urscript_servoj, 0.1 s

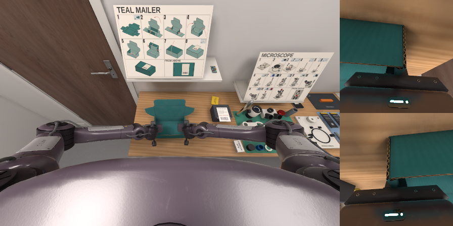R joints 44 37 -100 94 -8 -55 104, 451 -105 22, 55 0 -83, -1 100 0, 9. L joints 44 37 -100 94 -7 -57 105, 445 105 22, 56 1 -83, -2 100 0, 10. Torso joints 858. Base. Head 0 60. Camera 113 1 773, 50 0 -86, 0 -100 0
servoj([0.7699, 0.6439, -1.7405, 1.6326, -0.1444, -0.9618, 1.8135]) # right
rq_move(233) # right
servoj([0.7598, 0.6396, -1.7450, 1.6425, -0.1243, -0.9957, 1.8341]) # left
rq_move(233) # left
set_torso([0.858])
set_base([0.000, 0.000, 0.0000])
set_head([-0.0017, 1.0461])

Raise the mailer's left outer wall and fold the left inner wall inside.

servoj([0.7814, 0.6336, -1.7903, 1.6184, -0.0673, -0.9599, 1.7919]) # right
rq_move(175) # right
servoj([0.7658, 0.6026, -1.8201, 1.5813, -0.0178, -0.9751, 1.8097]) # left
rq_move(177) # left
set_torso([0.856])
set_base([0.000, 0.000, 0.0002])
set_head([-0.0031, 1.0459])
